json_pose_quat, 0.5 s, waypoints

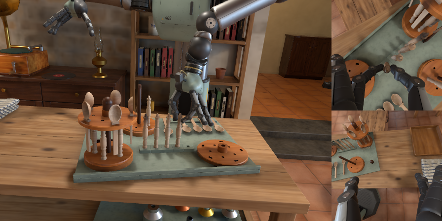R 522 -301 355, 52 25 -81, 42 -91 -1, 126, tips 0 -76 145, 23 103 129, 0 74 147, -23 103 129. L 627 220 133, 38 -7 -92, -21 -98 -2, 11, tips 0 16 145, 23 -99 133, 0 -13 146, -23 -99 132. Base. Camera 1376 484 451, -86 -36 -35, -41 91 6
{"right": {"position": [0.522, -0.301, 0.355], "rotation": [0.071, -0.931, -0.201, -0.296], "gripper": 0.126, "thumb": [0.000, -0.076, 0.145], "index": [0.023, 0.103, 0.129], "middle": [0.000, 0.074, 0.147], "ring": [-0.023, 0.103, 0.129]}, "left": {"position": [0.627, 0.220, 0.133], "rotation": [0.012, 0.974, -0.106, 0.198], "gripper": 0.011, "thumb": [0.000, 0.016, 0.145], "index": [0.023, -0.099, 0.133], "middle": [0.000, -0.013, 0.146], "ring": [-0.023, -0.099, 0.132]}, "base": [0.000, 0.000, 0.000]}

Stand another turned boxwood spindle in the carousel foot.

{"right": {"thumb": [0.000, -0.075, 0.145], "index": [0.023, 0.102, 0.129], "ring": [-0.023, 0.102, 0.129]}, "left": {"position": [0.627, 0.220, 0.206], "gripper": 0.000, "thumb": [0.000, 0.007, 0.142], "index": [0.023, -0.090, 0.139], "middle": [0.000, 0.000, 0.141], "ring": [-0.023, -0.090, 0.139]}}
